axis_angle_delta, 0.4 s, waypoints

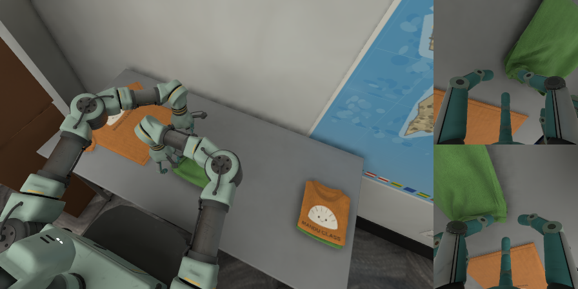R 461 102 75, 6 -7 -100, -58 81 -10, 49, tips 0 -33 146, 28 16 146, -28 17 147. L 606 101 75, -7 -15 -99, -51 -85 16, 49, tips 0 33 146, 28 -16 147, -28 -17 147. Base. Camera 154 -234 888, 49 21 -85, 43 -90 3

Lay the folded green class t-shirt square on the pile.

right position: 0.3 -1.4 -2.1; rotation: 0.01 0.03 1.00 26.3; gripper: 4.9; thumb: 0.0 -0.1 0.0; index: 0.1 0.0 0.0; middle: 0.0 0.0 0.0
left position: -1.0 -1.9 -2.1; rotation: 0.14 -0.09 -0.99 24.1; gripper: 4.9; thumb: 0.0 0.1 0.0; index: 0.1 0.0 0.0; middle: -0.1 0.0 0.0
base: 0.0 0.0 0.0
